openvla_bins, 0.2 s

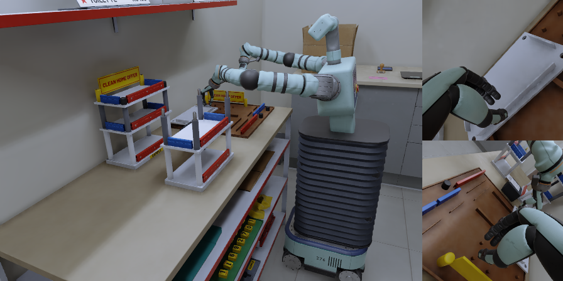R 193 -352 1927, 5 91 40, -43 38 -82, 16, tips 12 25 104, 18 54 106, 3 54 105. L -19 -205 1761, 6 92 39, 90 12 -41, 17, tips 13 -25 104, 17 -54 105, 3 -55 105. Base. Camera 1507, -5 -91 -40

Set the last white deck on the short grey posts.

128 128 128 128 128 128 51 128 128 128 128 128 128 128 128 128 117 138 140 130 128 128 43 127 129 128 128 128 128 128 129 128 128 128 128
